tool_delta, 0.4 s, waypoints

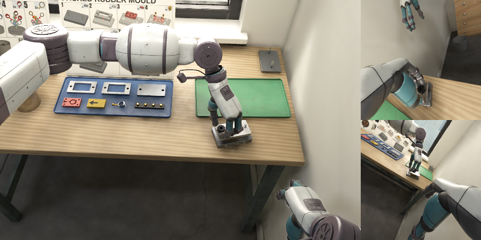R 252 739 264, 0 100 0, 10 0 100, 119, tips 21 -14 152, 30 130 154, 6 130 155. L 138 848 622, -3 100 1, -66 -2 75, 28, tips 21 -34 153, 34 -82 154, 9 -82 154. Base. Camera 916, 1 79 61, 100 -1 0

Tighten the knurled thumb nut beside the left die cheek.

R500500501t500500500i500500500m500500500 L501500499503500436499t500500500i500500500m500501500 B500500500
